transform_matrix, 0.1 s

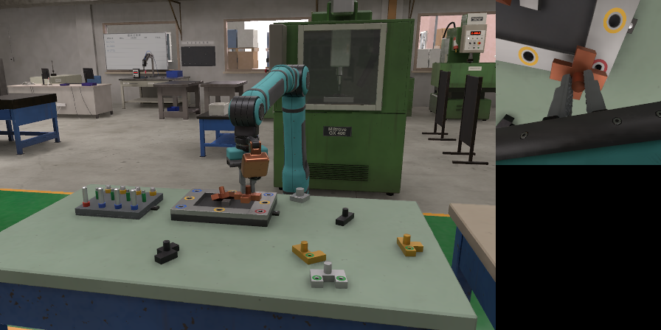R 697 26 954, 0 0 -100, -59 81 0, 17. Camera 1772 459 1331, -90 -36 -26, -37 93 -1
matrix: -0.805 -0.593 -0.001 0.697 -0.593 0.805 0.003 0.026 -0.001 0.003 -1.000 0.954; gripper: 0.017

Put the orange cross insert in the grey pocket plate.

matrix: -0.790 -0.614 -0.002 0.650 -0.614 0.790 0.003 -0.006 0.000 0.004 -1.000 0.958; gripper: 0.012
